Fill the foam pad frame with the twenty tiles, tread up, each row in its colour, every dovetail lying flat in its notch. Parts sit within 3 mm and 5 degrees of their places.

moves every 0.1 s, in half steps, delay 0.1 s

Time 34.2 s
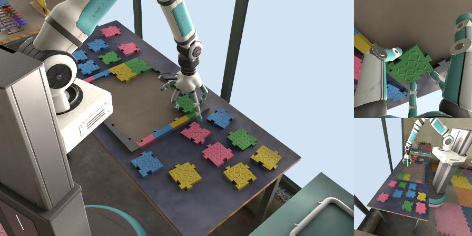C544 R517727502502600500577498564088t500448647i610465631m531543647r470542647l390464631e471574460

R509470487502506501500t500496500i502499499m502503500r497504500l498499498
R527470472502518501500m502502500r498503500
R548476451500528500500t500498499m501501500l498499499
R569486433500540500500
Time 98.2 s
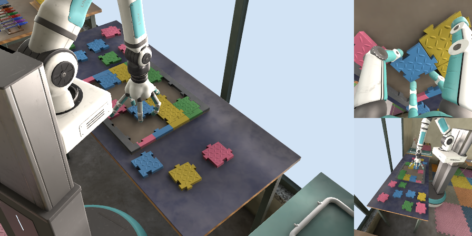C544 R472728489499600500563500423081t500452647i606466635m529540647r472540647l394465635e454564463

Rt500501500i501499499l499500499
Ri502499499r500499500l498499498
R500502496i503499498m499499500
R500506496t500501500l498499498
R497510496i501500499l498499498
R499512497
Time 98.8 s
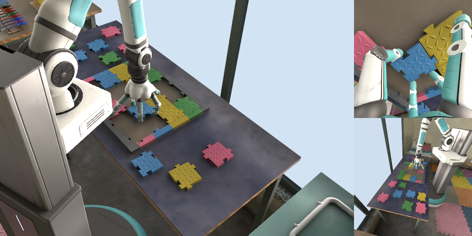C544 R472728489499600500563500423081t500452647i608465633m529540647r472539647l392465633e454564463

R499512497t500501500l499500499
R499508497t500501500m500499500l500500501
Rt500499500i500500501m500501500r500501500l501500501
R499504497m501501500r499501500
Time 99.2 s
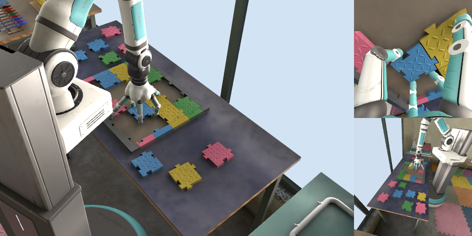C544 R472730489499600500563500423081t500451647i609465633m529540647r472539647l390464632e455566464

Rt500499500r499501500
Rt500498500m501501500r499501500
R499500497t500496500m503503500r498503500
R499492497t500493500i502499498m505507500r496505500l498500499
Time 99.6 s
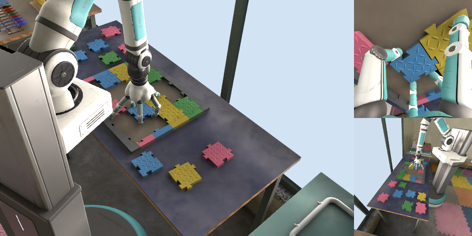C544 R472730489499600500563500423085t500449647i608465634m530541647r471541647l392464633e455566465

R499482497t500499500i504499497m501502500r499501500l497500498
R504470493502498501500t500498500m502502500r498502500l497499497
R509462484502492501500t500498500i504499496m501501500r498503500
R522462464500480500500i503499497l498499498
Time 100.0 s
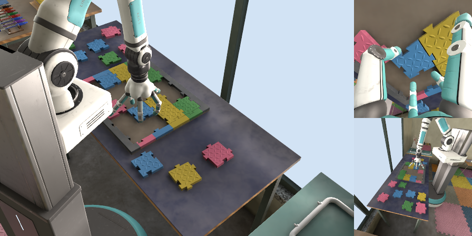C544 R473725488499600500564501423093t500446647i610465632m533545647r468544647l390464631e454563462

R538468443500466500500l498500498
R554482418499452502500
R566494401500442500500l497499497
R569500392500436500500
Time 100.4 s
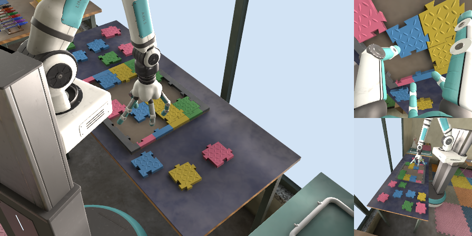C544 R482719475499600500583500445097t500443647i612464630m533546647r467546647l391465633e455557450

R568502389500434500500l496499496
R568502389500432500500l496499496
R566504388500432500500
R564508387500432500500l498499498
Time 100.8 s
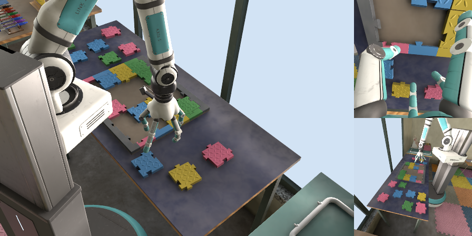C544 R496719452500600500599500490097t500443647i612464630m533546647r467546647l390464632e464557436

R561512385500432500500l498499498
R558516390500432500500l497499497
R551520400500434500500
R537522420500446500500
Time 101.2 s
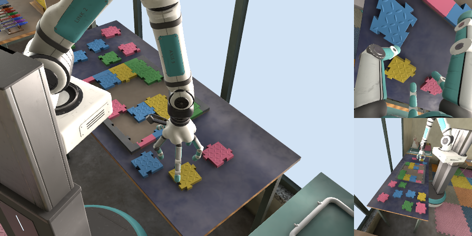C544 R509721429500600500594500533097t500443647i612464630m533546647r467546647l390464632e472560422

R524520445500460500500
R512516470500474500500l497499497
R505510487500484500500
R498510495
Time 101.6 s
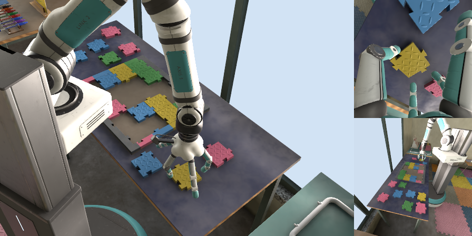C544 R514725419500600500585500552097t500443647i612464630m533546647r467546647l389464631e477564414

R497508496
hold
R499502497
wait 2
R499508497502498501500
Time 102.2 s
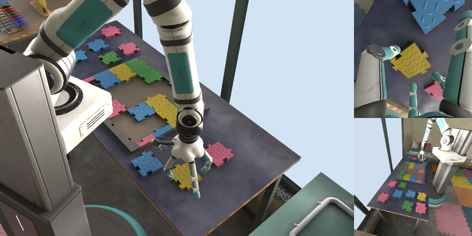C544 R514726419500600499584500555097t500443647i612464630m533546647r467546647l389464631e478565414

R499516497
R499522497502498501500
R499526497t500502500m499499500r501498500l498499498
R497522496t500505500m497496500r503496500
